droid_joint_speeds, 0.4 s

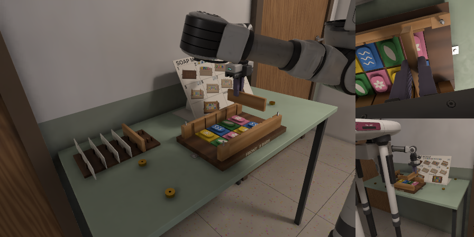R joints -60 106 85 131 75 84 -71, 592 -49 145, 1 0 -100, -2 -100 0, 11. Torso joints 638. Base. Camera 77 634 445, 73 -53 -44, -61 -79 -7

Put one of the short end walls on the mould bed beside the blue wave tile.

[0.18, -0.02, 0.08, 0.10, 0.08, -0.06, -0.26, 1.00, 0.001, 0.000, 0.000, 0.000]
